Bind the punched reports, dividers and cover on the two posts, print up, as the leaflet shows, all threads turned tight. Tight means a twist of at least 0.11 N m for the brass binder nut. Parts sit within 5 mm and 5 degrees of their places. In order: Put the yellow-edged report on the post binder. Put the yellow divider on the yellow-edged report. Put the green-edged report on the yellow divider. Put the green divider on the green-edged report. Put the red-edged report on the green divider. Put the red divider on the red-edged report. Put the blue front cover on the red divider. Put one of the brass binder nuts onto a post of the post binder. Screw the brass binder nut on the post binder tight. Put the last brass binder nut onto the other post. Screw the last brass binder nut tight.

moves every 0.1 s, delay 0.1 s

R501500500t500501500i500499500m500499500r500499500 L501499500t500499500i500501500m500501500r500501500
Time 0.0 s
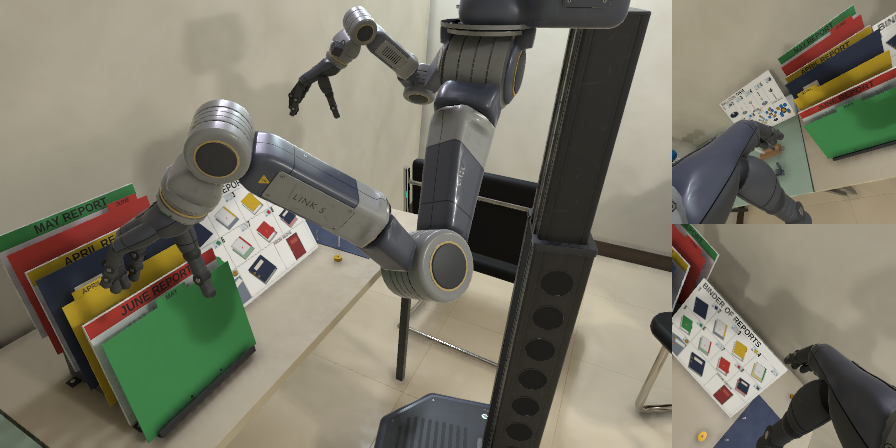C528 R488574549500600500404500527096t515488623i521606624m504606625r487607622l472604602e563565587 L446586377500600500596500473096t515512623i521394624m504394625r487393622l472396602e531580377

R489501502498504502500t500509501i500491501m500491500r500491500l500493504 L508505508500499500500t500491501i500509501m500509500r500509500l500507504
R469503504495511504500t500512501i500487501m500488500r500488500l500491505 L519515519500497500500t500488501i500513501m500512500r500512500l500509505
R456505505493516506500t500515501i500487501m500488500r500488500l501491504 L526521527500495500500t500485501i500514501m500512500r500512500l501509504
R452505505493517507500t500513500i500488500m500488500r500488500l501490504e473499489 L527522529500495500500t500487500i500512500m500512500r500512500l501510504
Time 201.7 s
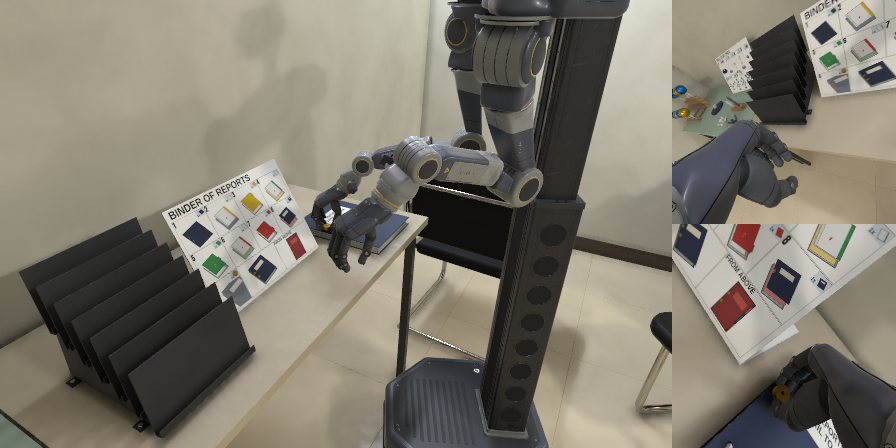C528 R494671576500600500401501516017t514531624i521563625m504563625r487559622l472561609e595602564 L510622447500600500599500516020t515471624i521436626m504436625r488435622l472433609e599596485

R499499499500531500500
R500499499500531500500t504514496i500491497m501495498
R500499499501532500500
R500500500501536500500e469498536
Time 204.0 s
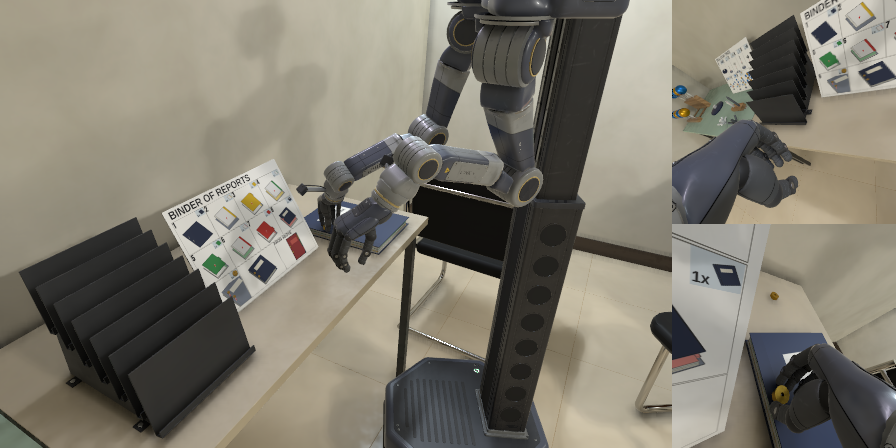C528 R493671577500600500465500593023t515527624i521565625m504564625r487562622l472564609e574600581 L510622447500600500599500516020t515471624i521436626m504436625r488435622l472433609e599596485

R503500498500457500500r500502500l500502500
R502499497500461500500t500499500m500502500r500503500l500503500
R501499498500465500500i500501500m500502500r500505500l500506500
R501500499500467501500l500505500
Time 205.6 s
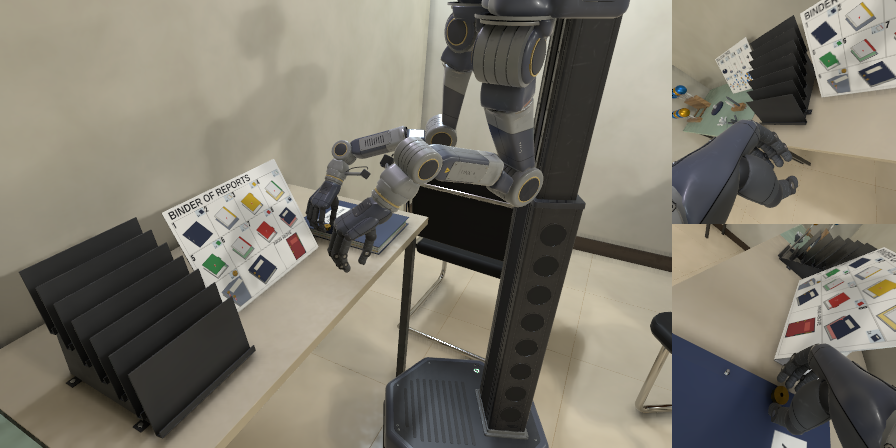C528 R494671576500600500445500416029t515525624i521569625m504569625r487568622l472571609e580600585 L510622447500600500599500516020t515471624i521436626m504436625r488435622l472433609e599596485

R502499499500491500500m500496500r500495500l500495500
R502499499500495500500t499498500i500497500m500496500l500496500
R501500499500500500500i500497501
R500500499500508500500t500499500
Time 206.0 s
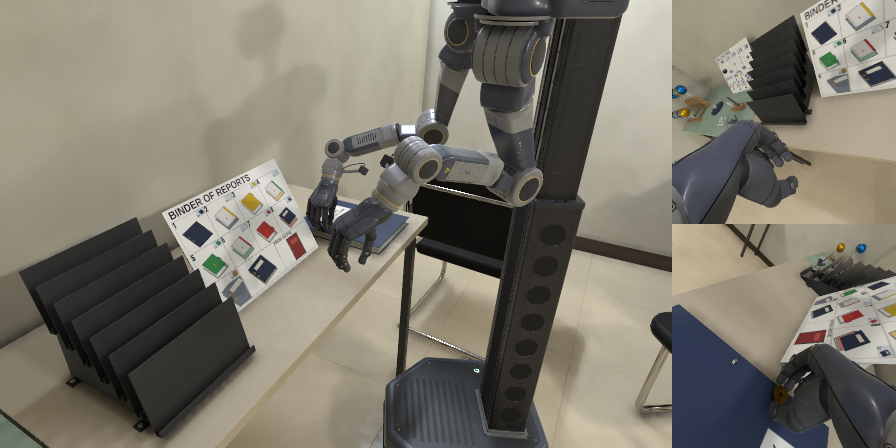C528 R494671576500600500457500410023t515526624i521564625m504563625r487563622l472564609e574598590 L510622447500600500599500516020t515471624i521436626m504436625r488435622l472433609e599596485

R501500499500519500500t500502500i500501500m500501500
R501499500500528500500t501508499i499499499m500499500
R501499499500536500500t501514497i499495498m500497499r500496500l500497500
R501500498500543500500t502518495i499492498m500495499
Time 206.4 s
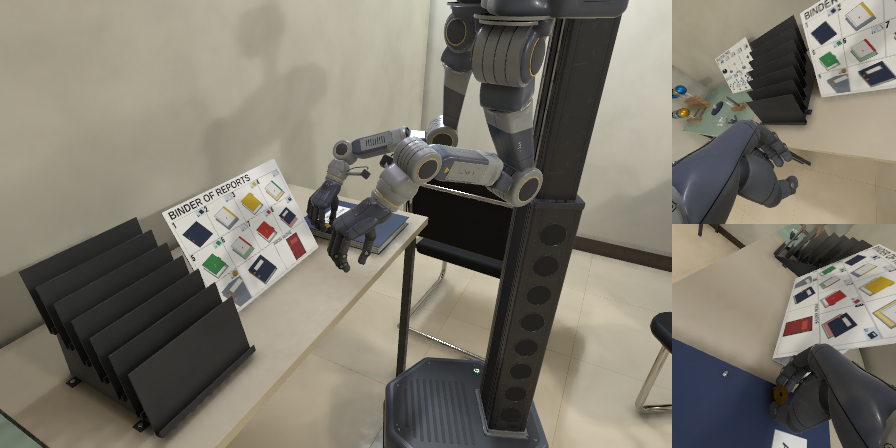C528 R494671576500600500426500433019t514529624i521563625m504562625r487562622l472563609e584602580 L510622447500600500599500516020t515471624i521436626m504436625r488435622l472433609e599596485

R500499497500544500500i500493498
R500499498500540500500t503516495i500492498m500496499r500498500l500498500
R500499498501537500500
R500499498501534500500
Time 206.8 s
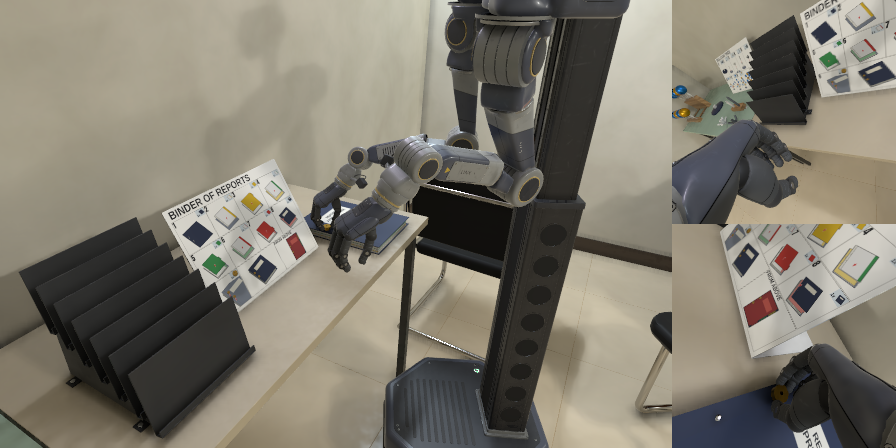C528 R494671576500600500401500489017t514530624i521563625m504561625r487558622l472560609e593603566 L510622447500600500599500516020t515471624i521436626m504436625r488435622l472433609e599596485

R500499497500532500500
R499499497500530500500
R499499498500530500500
R499499498500530500500
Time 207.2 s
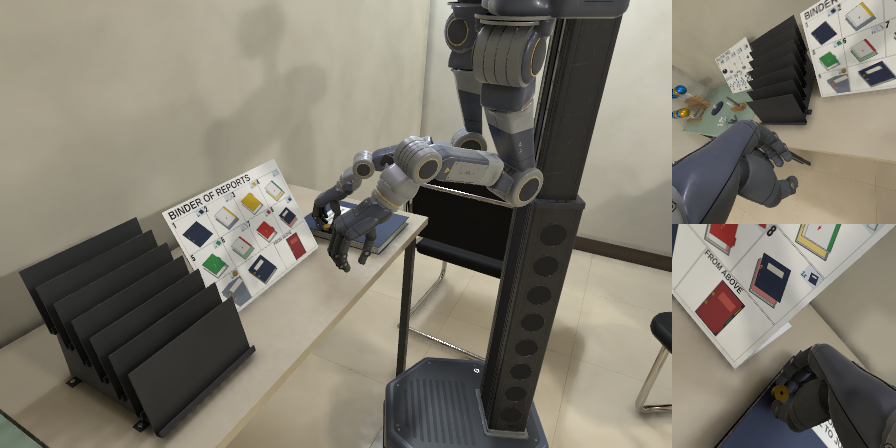C528 R494671576501600500404501529017t513530624i521562625m504561625r487558622l472559609e595602564 L510622447500600500599500516020t515471624i521436626m504436625r488435622l472433609e599596485

R499499498501530500500
R499499498501533500500e479501529
R499500499500537500500
R500500501501540500500t505515496m501495498
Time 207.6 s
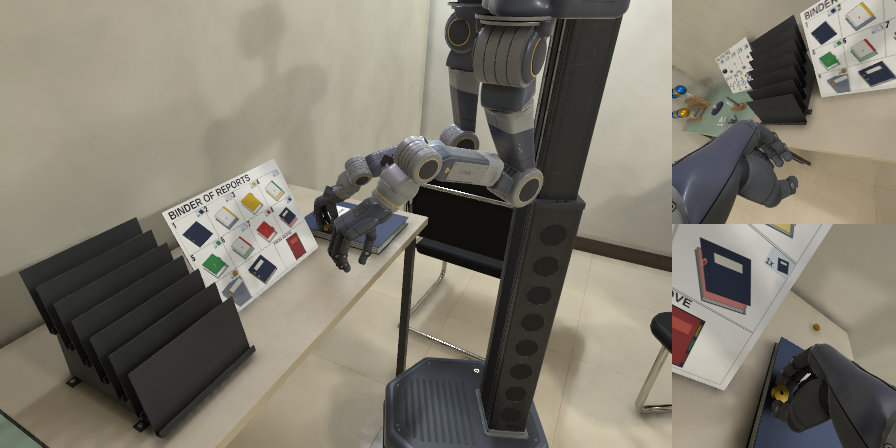C528 R494671576500600499434501575017t513530624i521563625m504561625r487558622l472559609e586603576 L510622447500600500599500516020t515471624i521436626m504436625r488435622l472433609e599597485

R499499502501544500500
R499499502501543500500
R499498501500526499500
R499498500500509499500
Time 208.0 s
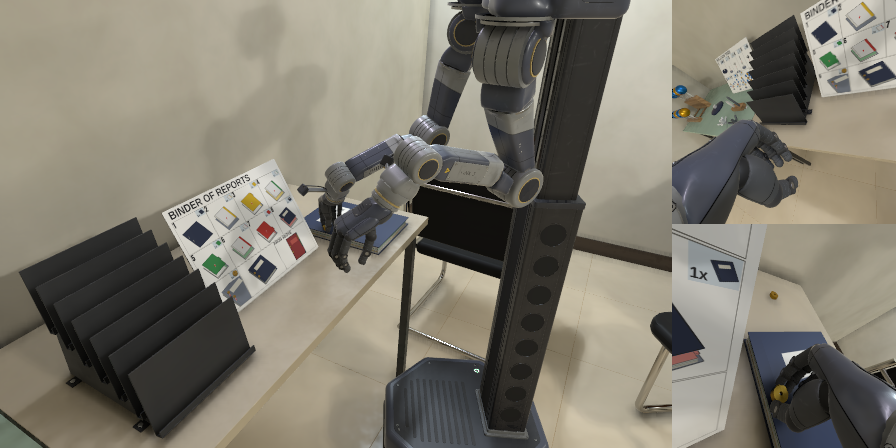C528 R494671576500600500481500598017t514529624i521562625m505560625r487558622l472559609e570600580 L510622447500600500599500516020t515471624i521436626m504436625r488435622l472433609e599597485

hold
R499499501
hold
Rt502511497i500495498m500497499
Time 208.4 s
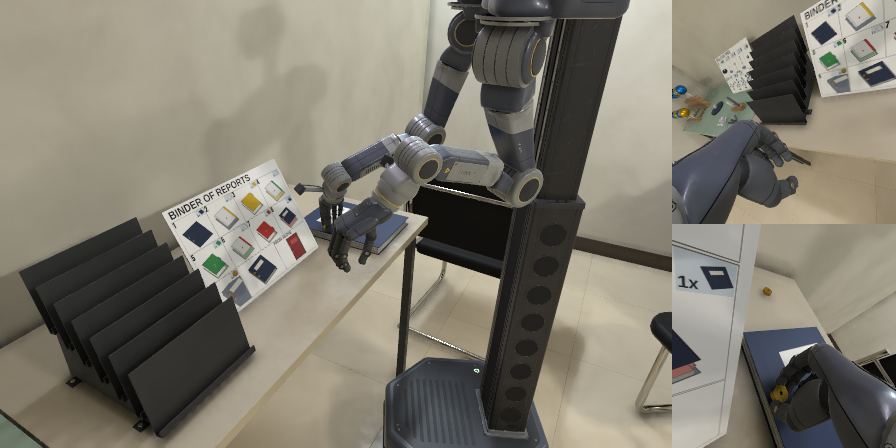C528 R494671576500600500484500599017t515530624i521562625m505560625r487558622l472559609e567599580 L510622447500600500599500516020t515471624i521436626m504436625r488435622l472433609e599597485

R499499501500498500500t501503500i500498500m500499500
R499499501500496500500t500499500i500501500m500501500r500501500l500501500
R498499500500495500500t500498500i500502500m500502500r500503500l500503500
R497499499500490500500t500497500i500504500m500504500r500504500l500504500
